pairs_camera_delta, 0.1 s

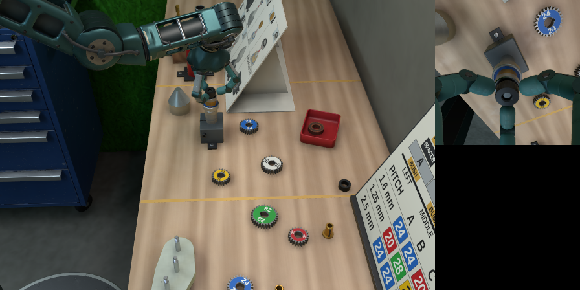R -18 -124 1191, 3 73 68, 54 56 -62, 31, tips 0 -24 135, 20 12 135, -20 12 136. Base. Camera 858, -3 -73 -68

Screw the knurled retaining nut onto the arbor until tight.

position x=+0 y=-1 z=+0 rotation rx=+0.0 ry=-18.2 rz=-19.0 grip=+1 thumb thumb_x=+0 thumb_y=+0 thumb_z=+0 index index_x=+0 index_y=+0 index_z=+1 middle middle_x=+1 middle_y=+0 middle_z=+0 | base forward=+0 left=+0 turn_left=+0.0
